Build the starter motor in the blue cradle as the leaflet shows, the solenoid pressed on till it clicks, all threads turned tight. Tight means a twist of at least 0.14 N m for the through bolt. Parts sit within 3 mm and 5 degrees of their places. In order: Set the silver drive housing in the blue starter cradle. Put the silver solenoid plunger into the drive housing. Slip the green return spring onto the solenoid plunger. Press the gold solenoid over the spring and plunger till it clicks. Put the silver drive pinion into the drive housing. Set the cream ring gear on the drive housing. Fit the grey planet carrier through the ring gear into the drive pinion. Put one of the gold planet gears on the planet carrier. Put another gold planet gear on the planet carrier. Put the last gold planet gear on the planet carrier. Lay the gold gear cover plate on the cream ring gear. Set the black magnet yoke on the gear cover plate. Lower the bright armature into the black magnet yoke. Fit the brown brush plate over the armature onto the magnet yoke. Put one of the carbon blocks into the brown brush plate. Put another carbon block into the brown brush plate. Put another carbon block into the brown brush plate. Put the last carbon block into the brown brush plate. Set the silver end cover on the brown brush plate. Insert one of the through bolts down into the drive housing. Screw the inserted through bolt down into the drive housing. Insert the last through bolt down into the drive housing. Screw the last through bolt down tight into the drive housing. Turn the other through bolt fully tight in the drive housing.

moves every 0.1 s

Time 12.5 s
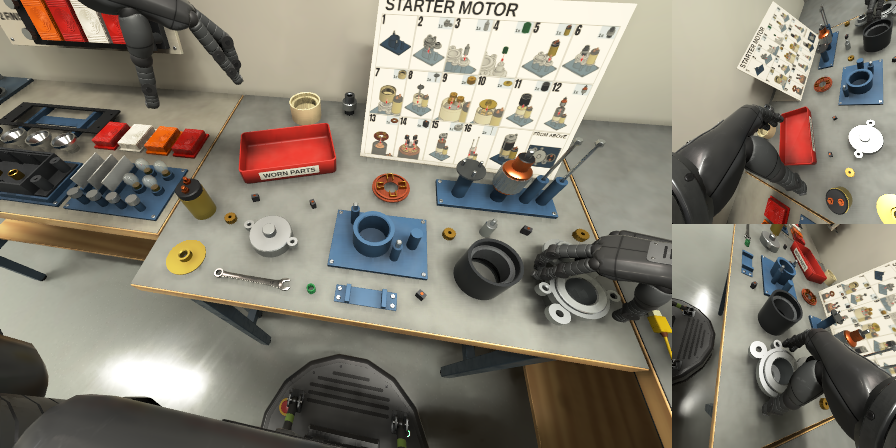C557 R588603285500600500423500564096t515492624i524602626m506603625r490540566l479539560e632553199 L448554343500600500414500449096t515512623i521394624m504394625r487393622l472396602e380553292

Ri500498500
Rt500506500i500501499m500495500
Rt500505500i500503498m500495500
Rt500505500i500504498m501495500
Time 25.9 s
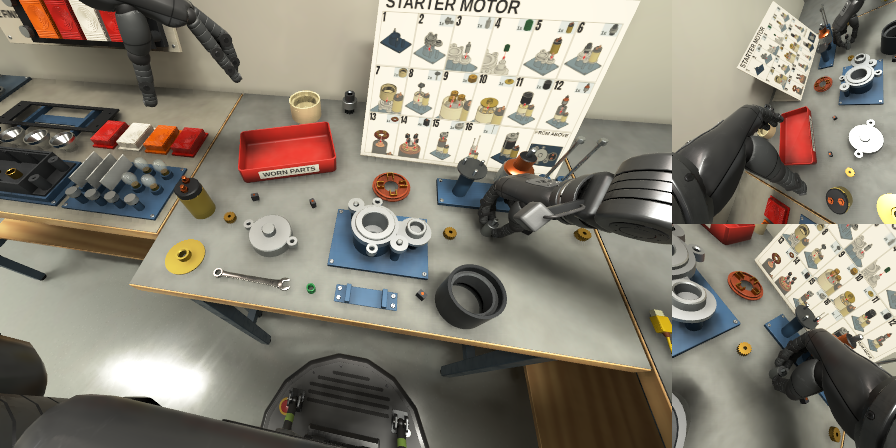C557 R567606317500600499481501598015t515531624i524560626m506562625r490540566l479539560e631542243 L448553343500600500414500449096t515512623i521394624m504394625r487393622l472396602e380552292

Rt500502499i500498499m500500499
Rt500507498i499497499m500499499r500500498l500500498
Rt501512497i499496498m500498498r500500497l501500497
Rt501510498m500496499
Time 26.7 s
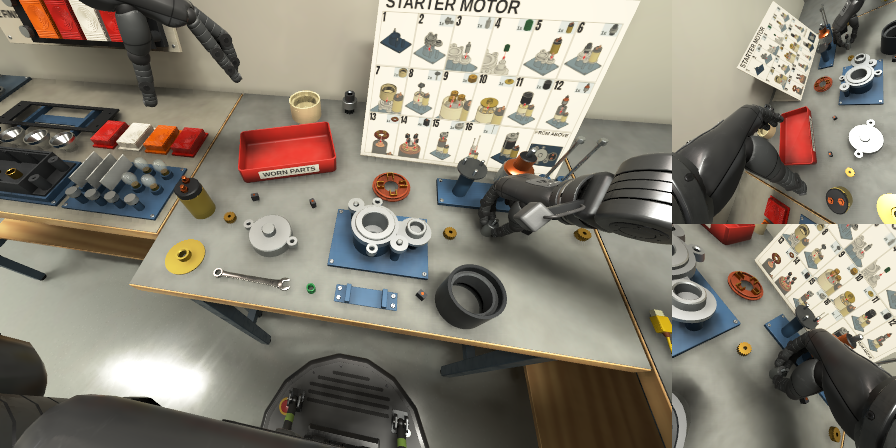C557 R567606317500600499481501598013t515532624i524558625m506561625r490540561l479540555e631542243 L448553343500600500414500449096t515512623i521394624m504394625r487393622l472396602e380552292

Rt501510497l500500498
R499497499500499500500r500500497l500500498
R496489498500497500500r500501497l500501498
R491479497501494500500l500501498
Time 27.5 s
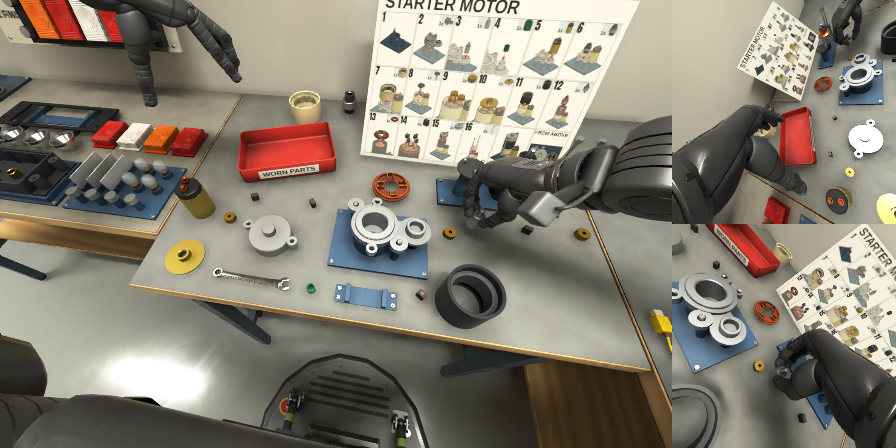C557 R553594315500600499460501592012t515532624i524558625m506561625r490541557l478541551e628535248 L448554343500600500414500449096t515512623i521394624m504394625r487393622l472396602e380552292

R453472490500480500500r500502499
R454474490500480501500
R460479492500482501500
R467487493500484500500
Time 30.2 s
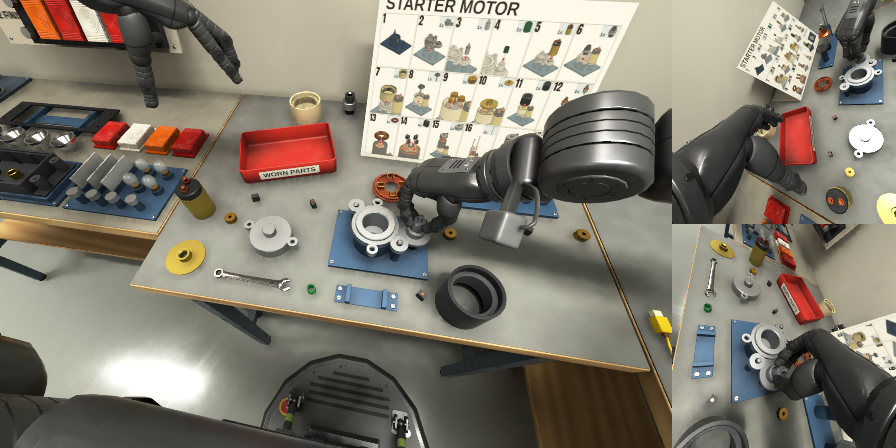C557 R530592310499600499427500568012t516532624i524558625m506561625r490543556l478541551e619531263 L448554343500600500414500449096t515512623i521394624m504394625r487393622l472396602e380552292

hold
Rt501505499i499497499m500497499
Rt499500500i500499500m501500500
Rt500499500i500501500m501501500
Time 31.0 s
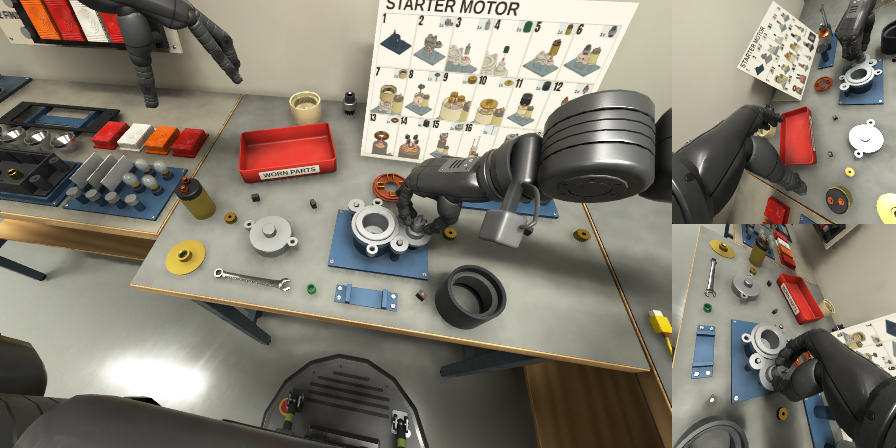C557 R530592310499600499427500568020t515528624i524562625m506564625r490543556l478541551e619531263 L448554343500600500414500449096t515512623i521394624m504394625r487393622l472396602e380552292

Rl500498505
Rr500498507l500499504
Rl500499503
R500495499r500500503l500500502
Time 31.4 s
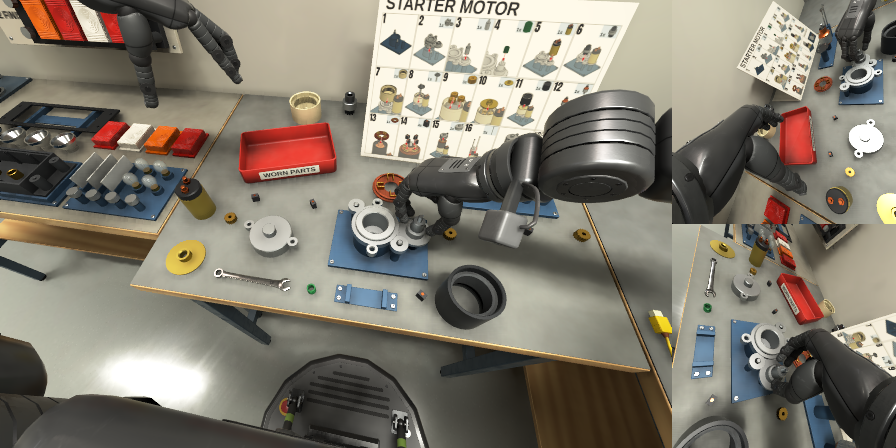C557 R530592310499600499427500568029t515525624i524568625m506569625r490541563l478540556e619531263 L448554343500600500414500449096t515512623i521394624m504394625r487393622l472396602e380552292

R500486499r500500502
R501479499r500500502l501500502
R501476499
R501482498r500500502l501500502
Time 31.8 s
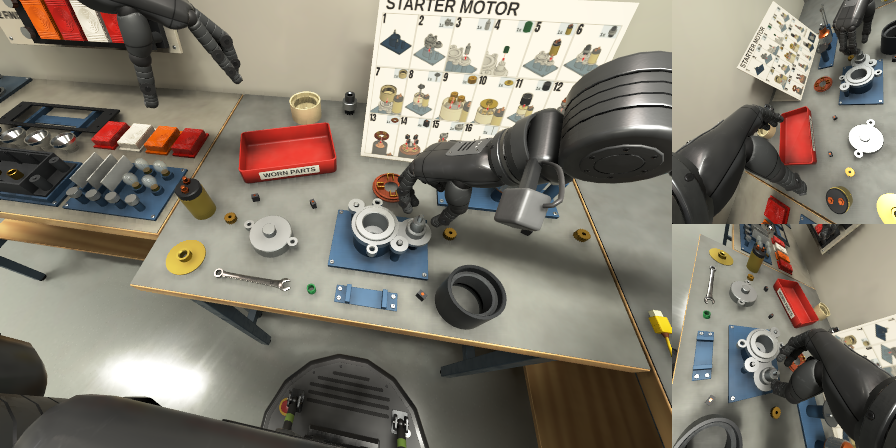C557 R530584310499600500427500568029t515525624i524568625m506569625r490541565l479540558e620528262 L448554343500600500414500449096t515512623i521394624m504394625r487393622l472396602e380552292

R500490499r500499501
hold
Rl500499501
hold
R499500498i500501500m500501500
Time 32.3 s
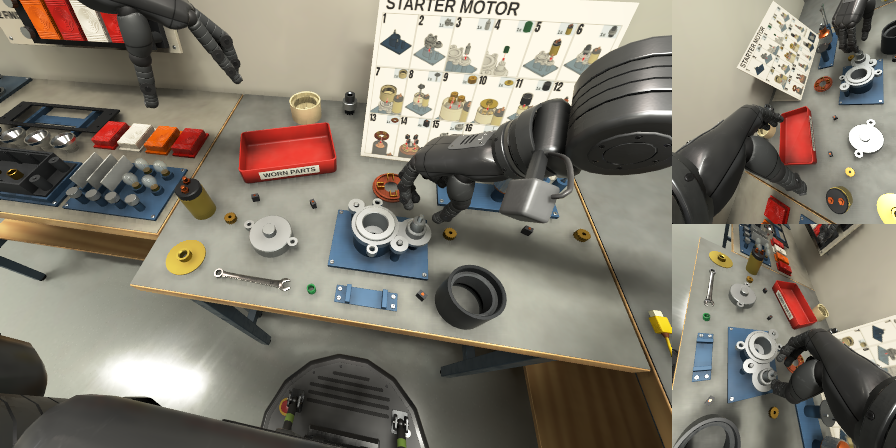C557 R530583310499600499427500568029t515525624i524568625m506569625r490540566l479539559e619528261 L448554343500600500414500449096t515512623i521394624m504394625r487393622l472396602e380552291

R492502494500503500500e494493505
R483506490500507500500e487489512
R471509486500511500500e477486523
R462512482500514500500e466485533
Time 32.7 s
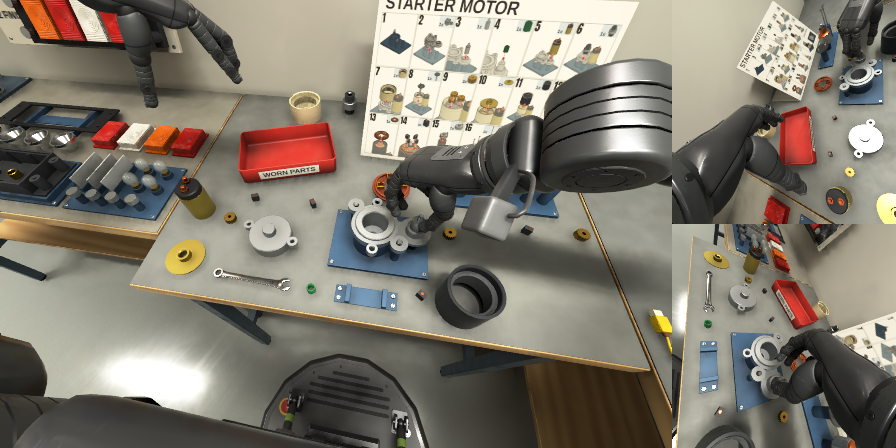C557 R523585307499600499433500575030t515525624i524569625m506570625r490540566l479539559e614524266 L448554343500600500414500449096t515512623i521394624m504394625r487393622l472396602e380552292

R457513480501516500500
R456515479501517500500
R455515478500518500500
R456514478500517500500
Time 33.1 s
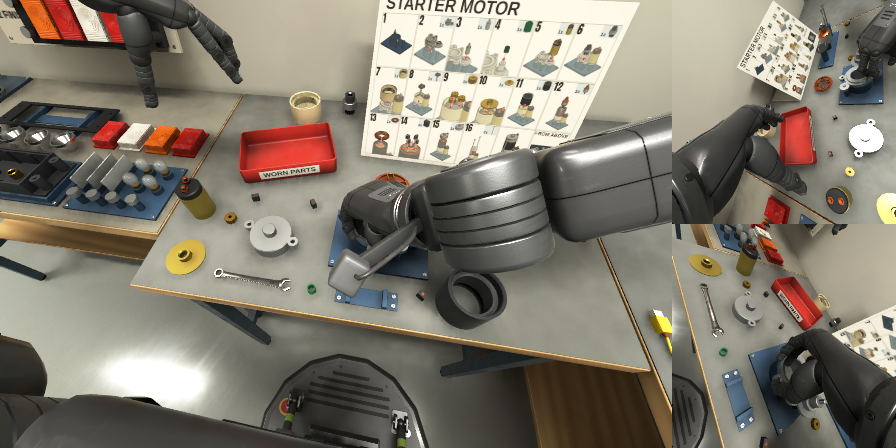C557 R507591300500600500449500586030t515525624i524569625m506570625r490540566l479539559e593519283 L448554343500600500414500449096t515512623i521394624m504394625r487393622l472396602e380552292

R456514478500517501500e423495531
R459515480500517501500
R468517484500515500500
R479518488500511500500e456517514
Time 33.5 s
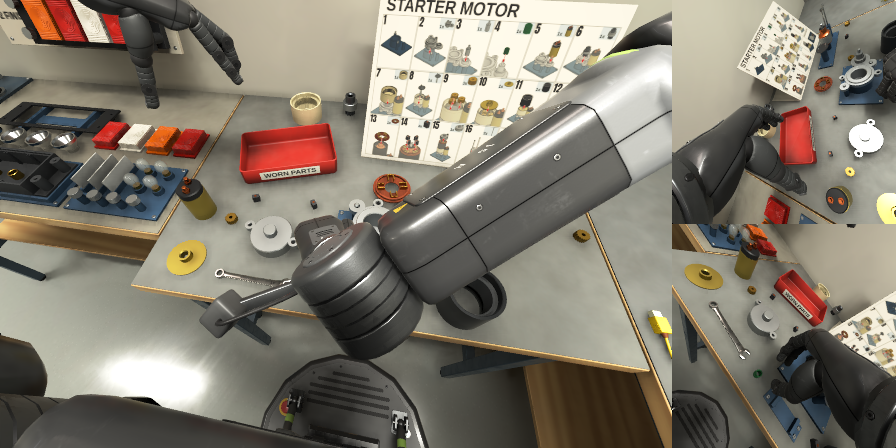C557 R489598291500600500473500596030t515525624i524569625m506570625r490540566l479539559e564519294 L448554343500600500414500449096t515512623i521394624m504394625r487393622l472396602e381552292

R490517494500507500500e476527514
R497515497500504501500e490530511
R500509499e495521506
R501503498500501500500e497507502
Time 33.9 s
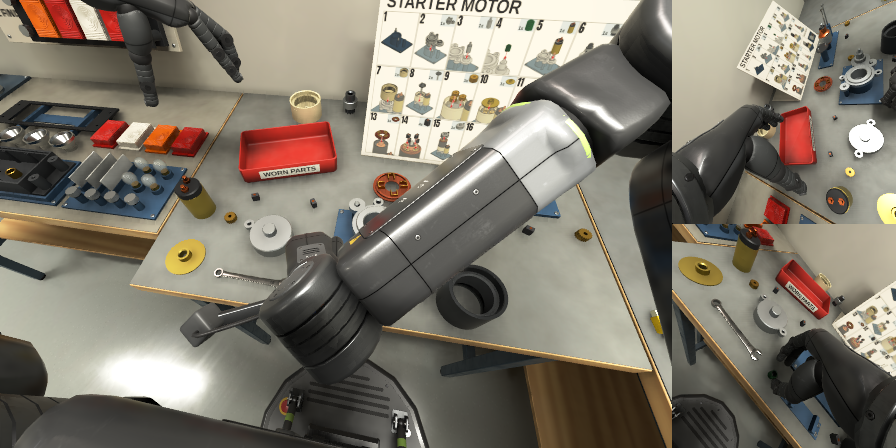C557 R486604289500600500481500598030t515525624i524569625m506570625r490540566l479539559e557529298 L448554342500600500414500449096t515512623i521394624m504394625r487393622l472396602e381552292

Re499503501
hold
hold
R501506500e499513503
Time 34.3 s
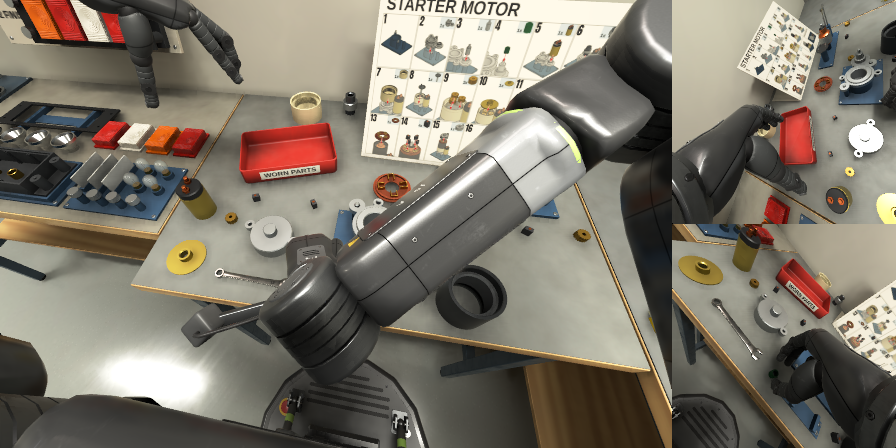C557 R486605290500600500481500598030t515525624i524569625m506570625r490540566l479539559e557530298 L448554343500600500414500449096t515512623i521394624m504394625r487393622l472396602e381552292

R501513500e500525506
R500514500e500527506
R500510500e500520504
R501505499e498511501
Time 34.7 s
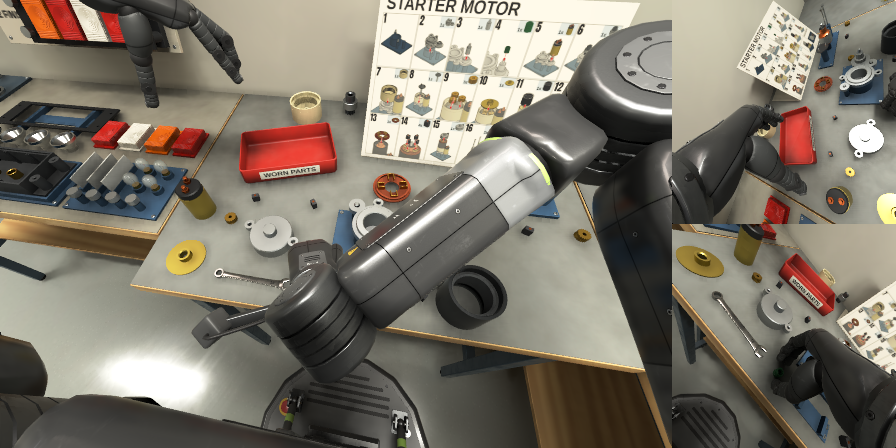C557 R486610290500600500481500598030t515525624i524569625m506570625r490540566l479539559e558539300 L448554343500600500414500449096t515512623i521394624m504394625r487393622l472396602e381552292

R501502498501500500500e499504501
hold
hold
R501499499
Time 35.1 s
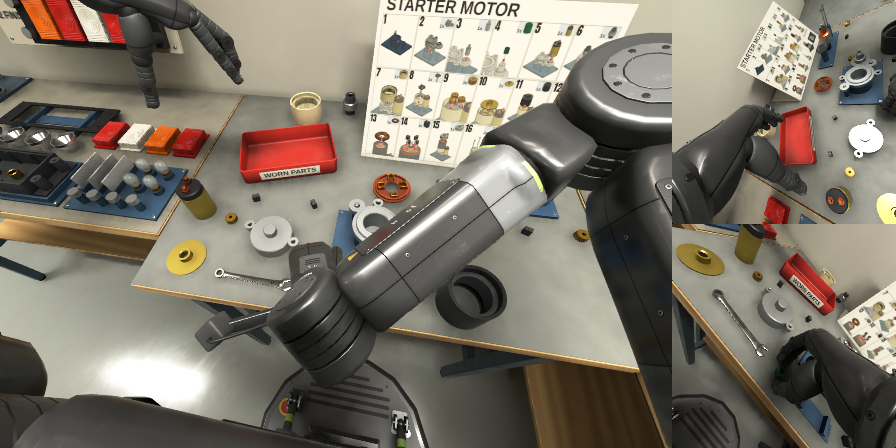C557 R486611290500600500481500598030t515525624i524569625m506570625r490540566l479539559e558540301 L448554343500600500414500449096t515512623i521394624m504394625r487393622l472396602e381552292

Rt500504500i500495500m500496500
hold
Rt500504500i500495500m500496500
Rt499504500i500494500m500496500
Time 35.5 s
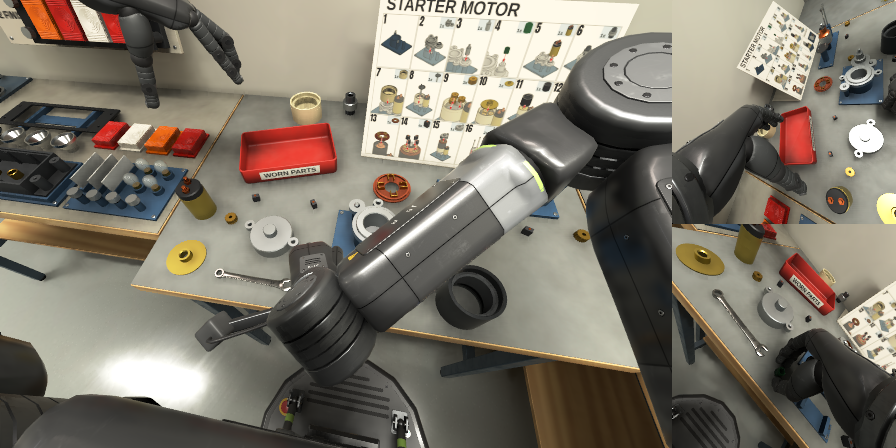C557 R486611290500600500481500598021t516529624i524564626m506566625r490540566l479539559e558540301 L448554343500600500414500449096t515512623i521394624m504394625r487393622l472396602e381552292

Ri500495500m500496500
Rt500503500i500494500m500496500
Rt500504500i500494500m500495500
Rt500504500i500494500m500495500
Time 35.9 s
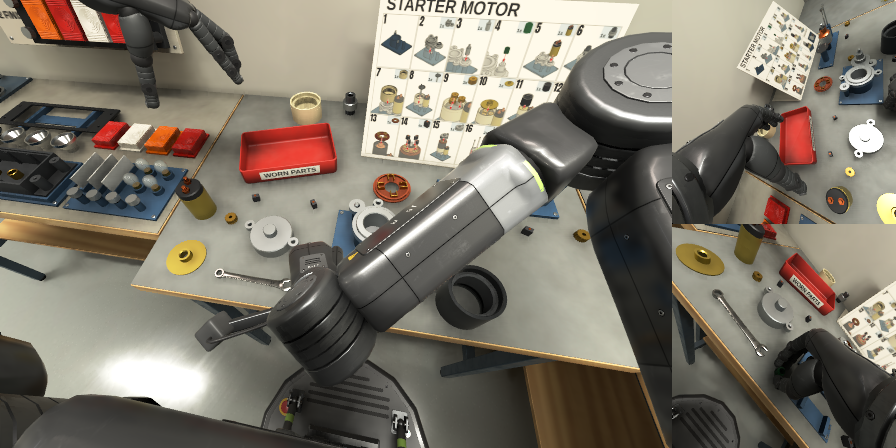C557 R486611290500600500481500598011t515533624i524557626m506560625r490540566l479539559e558540301 L448554343500600500414500449096t515512623i521394624m504394625r487393622l472396602e381552292

Rt500504500i500494500m500495500
Rt500499500i499494499m500495500
Rt500504499i499498499m500499499
Rt501509497i499498498m500498498r500500498l500501498
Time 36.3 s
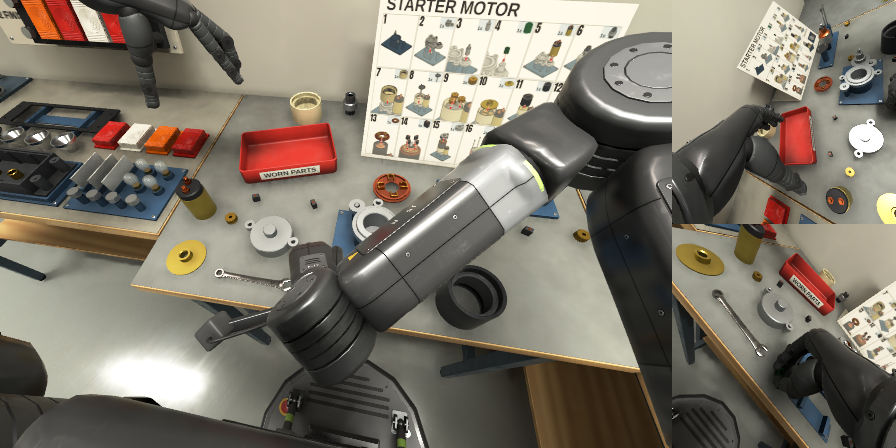C557 R486611290500600500481500598008t515532625i524554626m506557625r490540566l479539559e558540301 L448554343500600500414500449096t515512623i521394624m504394625r487393622l472396602e381552292

Rr500500497l501500497
Rt501509498i499496499m500497499
Rm500496499r500500497l501501497
Rt501507499r500500497l500500498
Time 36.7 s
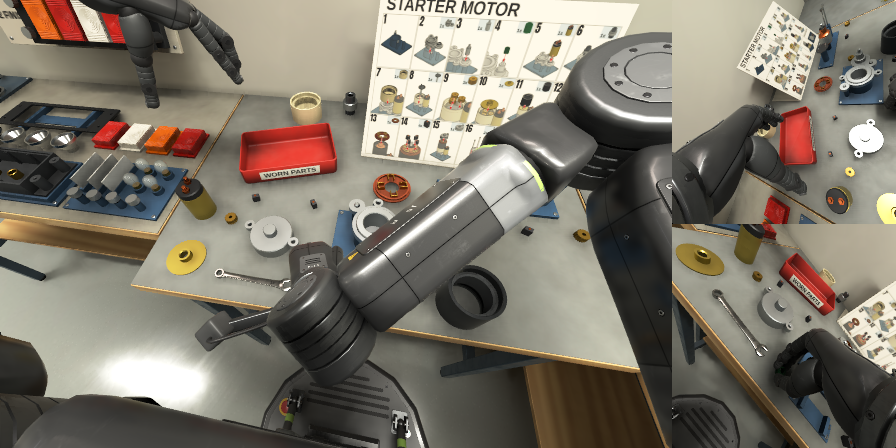C557 R486611290500600500481500598007t515535624i524554626m506559625r490540562l479539556e558540301 L448554343500600500414500449096t515512623i521394624m504394625r487393622l472396602e381552292

Rl500500498
R501497499t501507498r500500497l500500498
R501488499500498500500e506503500
R503477501500496500500e515504500
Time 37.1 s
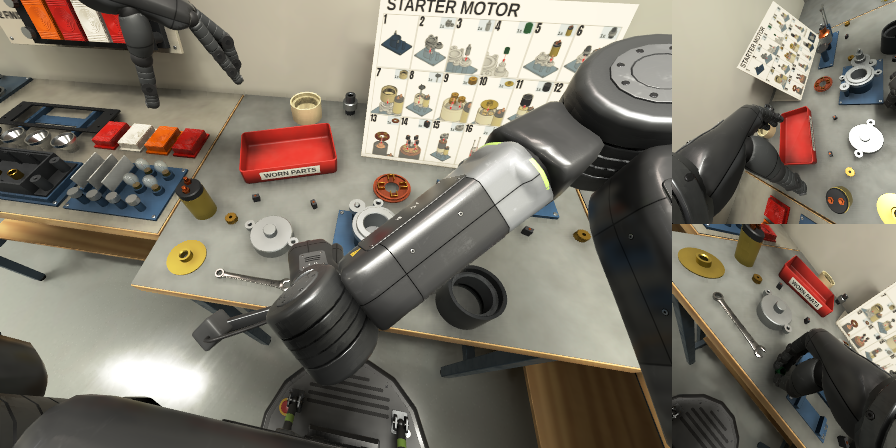C557 R486609290500600500480500598007t515535625i524554626m506558625r490540559l479540554e559540301 L448554343500600500414500449096t515512623i521394624m504394625r487393622l472396602e381552292

R512468505500492500500r500501499l500501499
R523463509500488500500
R534466514500485500500
R542473517500484500500r499501499l500501499
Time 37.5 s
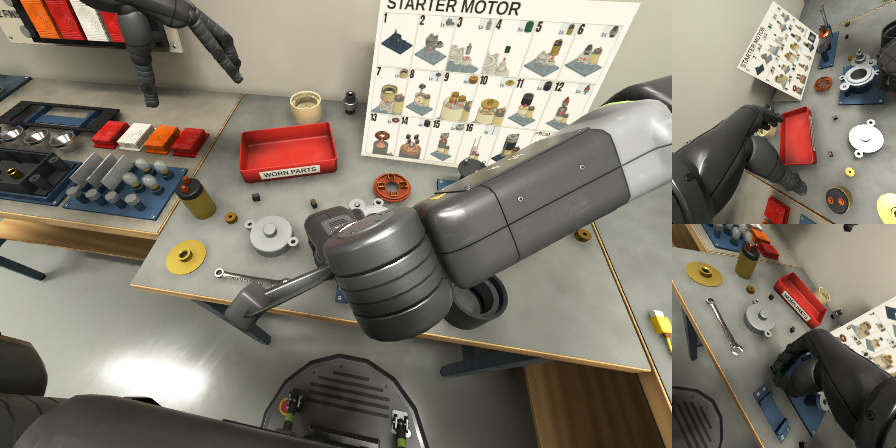C557 R496594294500600500463500593007t515535624i524554626m506558625r491540558l479541553e577536297 L448554343500600500414500449096t515512623i521394624m504394625r487393622l472396602e381552292

R546478520500484500500
R547479521500483501500
R547480520500483500500r500502499e566503454
R547480520501483500500e553503453
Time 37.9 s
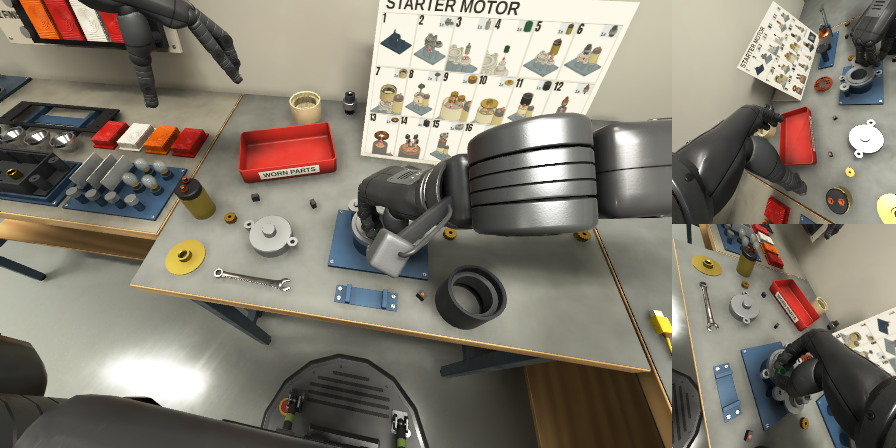C557 R515586303500600500442500581007t515535624i524554626m506558625r490542557l478541552e606536280 L448554343500600500414500449096t515512623i521394624m504394625r487393622l472396602e380552291

R545481520501484500500
R541484518500486500500
R529494512500489500500
R515504506500493500500
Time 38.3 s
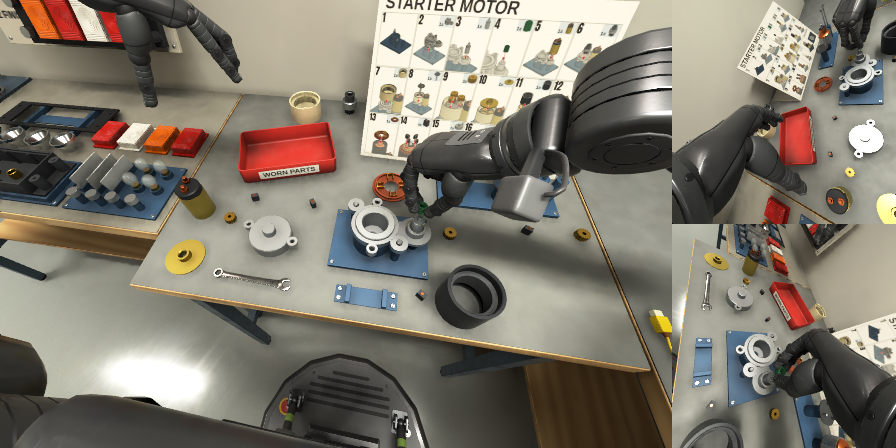C557 R529581310499600500428499570007t515535624i524554626m506558625r490543557l478541552e620539266 L448554343500600500414500449096t515512623i521394624m504394625r487393622l472396602e380552292

R506506501500496499500
hold
hold
hold
R500503498501500500500
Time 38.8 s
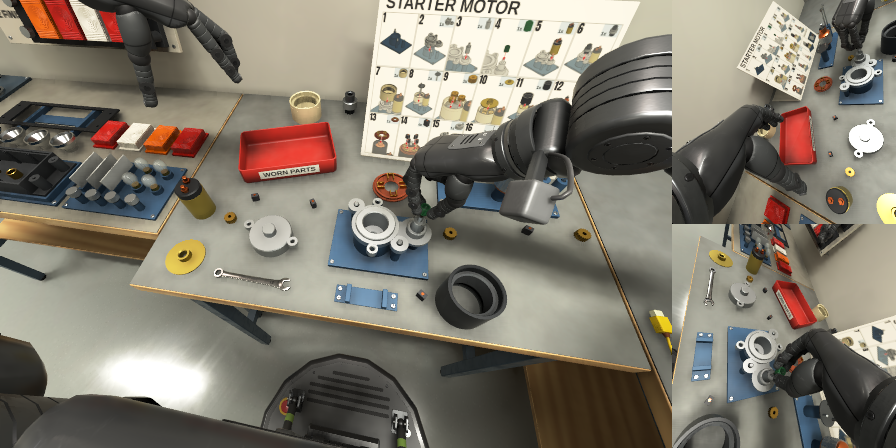C557 R530583310500600500427500568007t515535624i524554626m506558625r490543557l478541552e621541265 L448554343500600500414500449096t515512623i521394624m504394625r487393622l472396602e380552291

R499506498
R499508498
R500507498
R500507499
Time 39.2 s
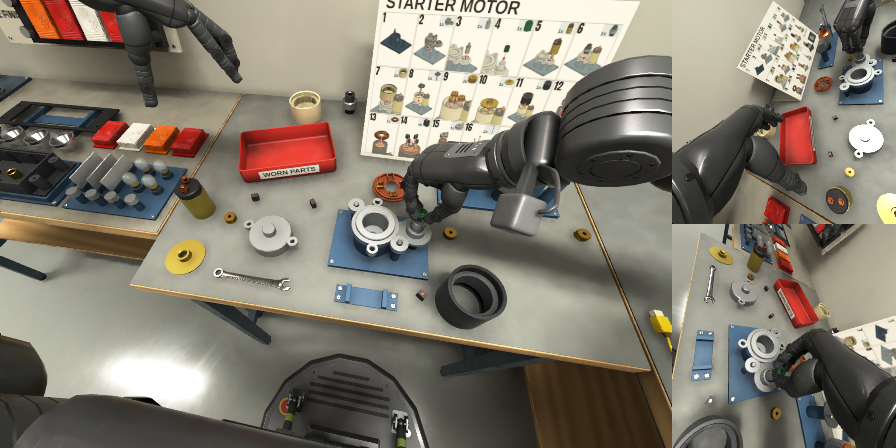C557 R529586310500600501427500568007t515535624i524554626m506558625r490543557l478541552e621542265 L448554343500600500414500449096t515512623i521394624m504394625r487393622l472396602e380552291

R501506499
hold
hold
R500499499
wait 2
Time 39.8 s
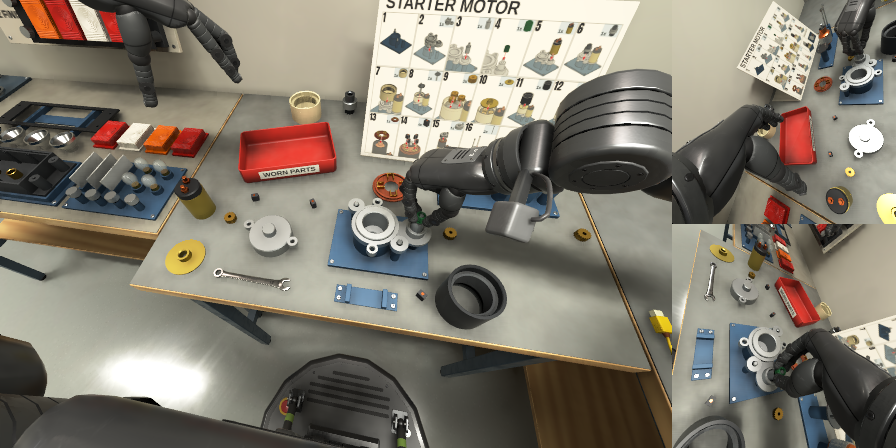C557 R529588310500600501427499568007t515535624i524554626m506558625r490543557l478541552e621543265 L448554343500600500414500449096t515512623i521394624m504394625r487393622l472396602e380552291

Rt500504499i500499499m500498499
Rt500501500i500500501m500499500
Rt500499500i500501500m500501500
Rt500498500i500501500m500502500
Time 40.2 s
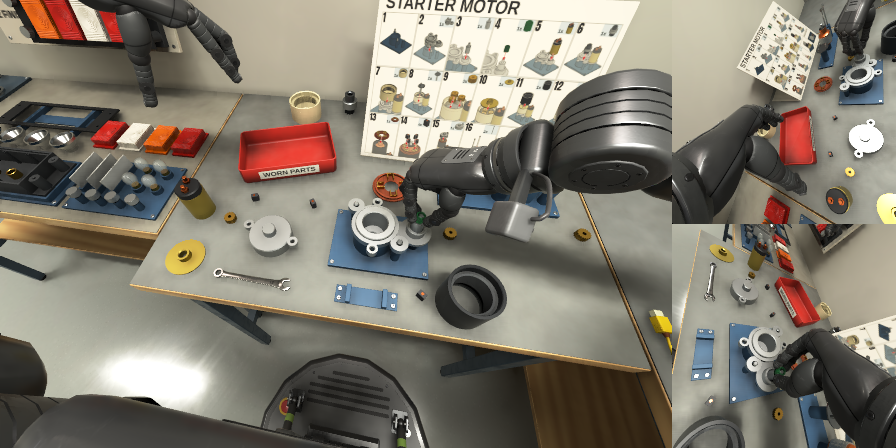C557 R529588310500600501427499568009t515533625i524555627m506559626r490543557l478541552e621543265 L448554343500600500414500449096t515512623i521394624m504394625r487393622l472396602e380552291

Rt500498500i500502499m500503500
Rt500497500i500503500m500503500
Rt500494500i499511500m500506500r500500502l500499502
Rt500496500r500500504l500500503
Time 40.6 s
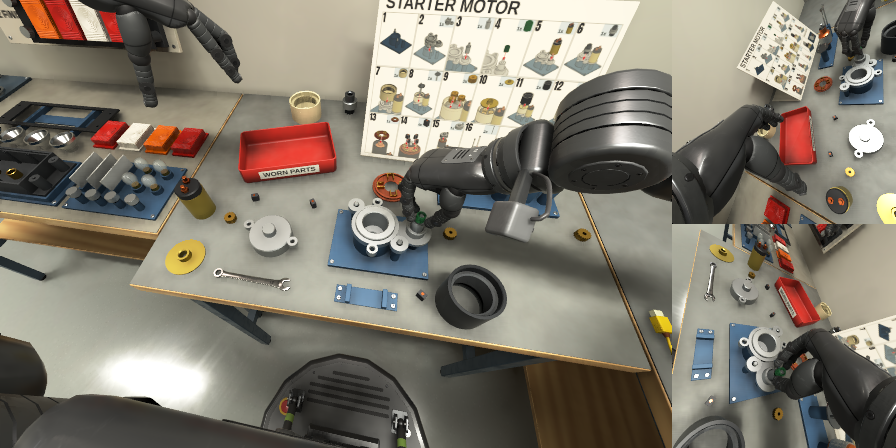C557 R529588310500600501427499568016t515530625i524559626m506563626r490543557l478541552e621543265 L448554343500600500414500449096t515512623i521394624m504394625r487393622l472396602e380552291

Rm500503500r500498506l500499504
Ri500502500r500499504
Rl500500503
Rr500500502l500500502
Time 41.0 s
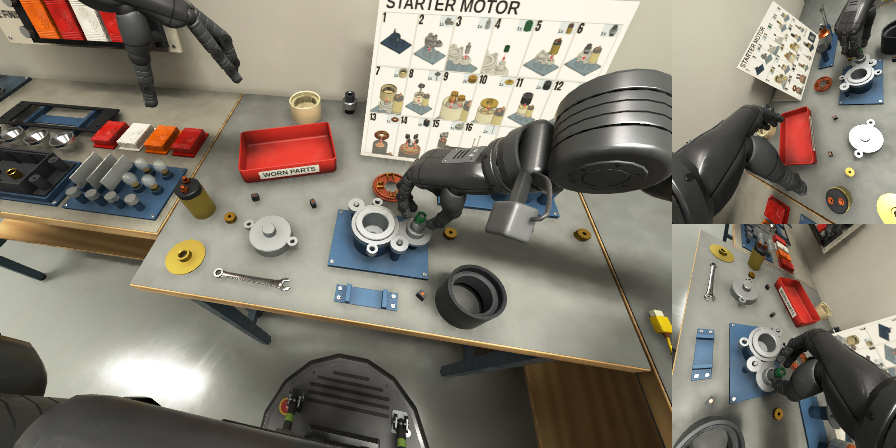C557 R529588310500600501427499568024t515527625i523566626m506566626r490541563l478540557e621543265 L448554343500600500414500449096t515512623i521394624m504394625r487393622l472396602e380552291

R501496499r500500502
R501491499
R500486499r500499501l501500501
R500486499r500499501
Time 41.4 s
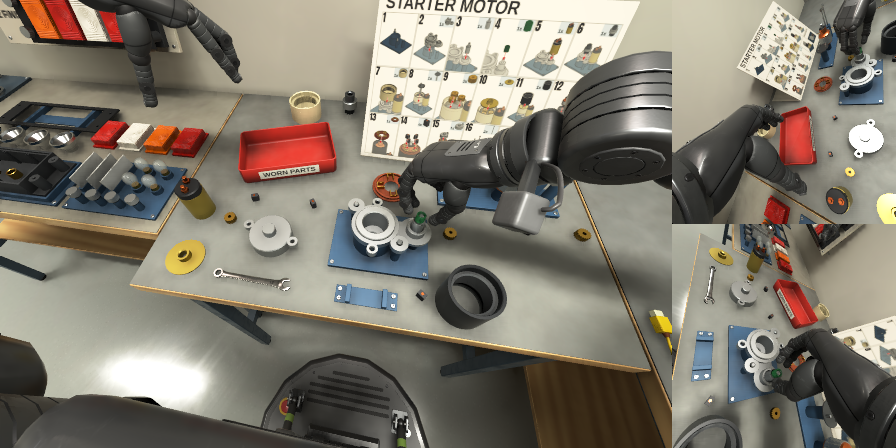C557 R529584310500600501427499568024t515527625i523566626m506566626r490541565l478540558e621542265 L448554343500600500414500449096t515512623i521394624m504394625r487393622l472396602e380552291

R500489499
Rr500500501l500499501
Rr500500501
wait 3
Li501500500r500508501l500501501
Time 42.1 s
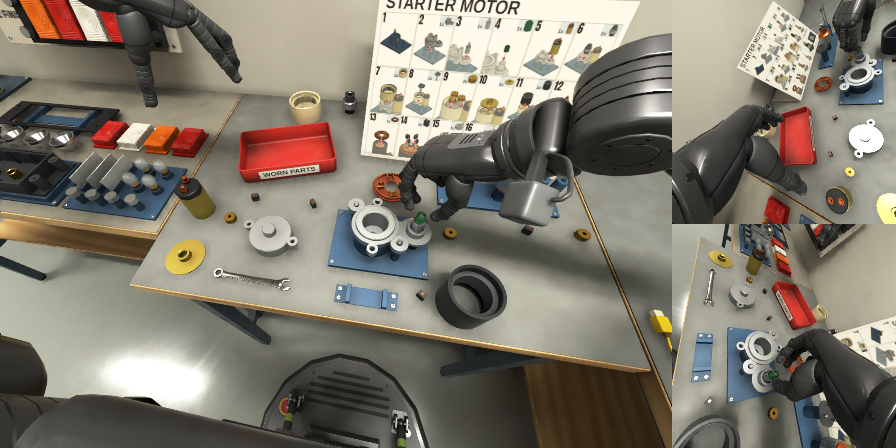C557 R529582310500600501427499568024t515527625i523566626m506566626r490540566l478539559e621541265 L448554343500600500414500449096t515512623i521394624m504394625r487393622l472396602e380552291

Li502500500m501500500r500538496l502520507
Lm502500500r502563471l505552499
Li502500500r502555450l507563472
Lr502529451l505543452
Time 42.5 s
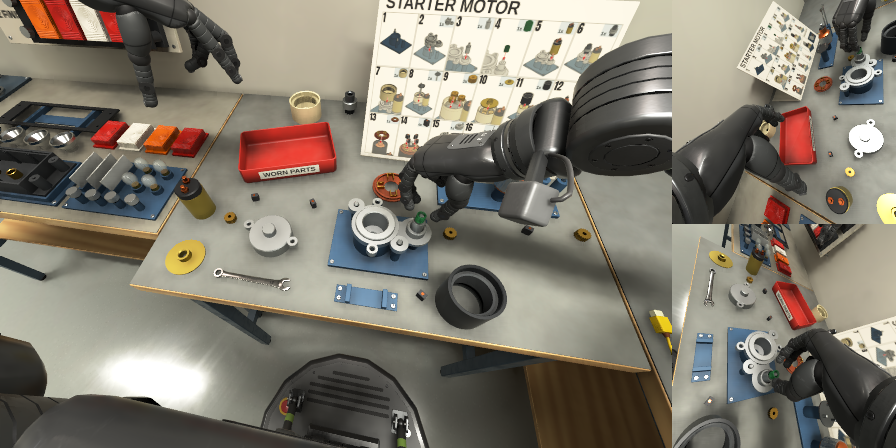C557 R529582310500600501427499568024t515527625i523566626m506566626r490540566l478539559e621541265 L448554343500600500414500449096t515512623i523395624m506394625r489455596l476446602e380552291

Lr501506472
Ll500500481
Lr501499497
R506496499 L498502497500502500500t500495501i500509501m500506500r500499498l501500498
